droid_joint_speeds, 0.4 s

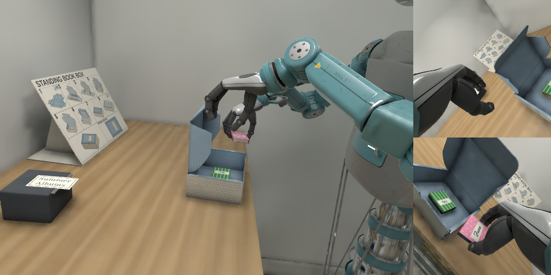R joints 34 36 -37 119 25 -82 38, 487 -175 116, 7 2 -100, 98 17 7, 51, tips 16 12 124, 21 77 125, 5 78 125. L joints 64 48 -53 117 42 -66 40, 547 161 255, 29 -11 -95, -89 34 -31, 42, tips 15 -18 124, 21 -76 125, 4 -75 126. Torso joints 366. Base. Camera 556 850 439, 4 -95 -32, -99 -7 8

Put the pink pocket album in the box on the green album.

[0.27, -0.73, -0.34, -0.43, -0.54, -0.43, 0.37, 0.63, 0.000, 0.000, 0.000, 0.000, 0.000, 0.000, 0.000, 0.000, 0.000, 0.00, 0.00, 0.00, 0.00, 0.00, 0.00, 0.00, 0.56, 0.000, 0.000, 0.000, 0.000, 0.000, 0.000, 0.000, 0.000, 0.000, 0.000, 0.000, 0.000, 0.000]
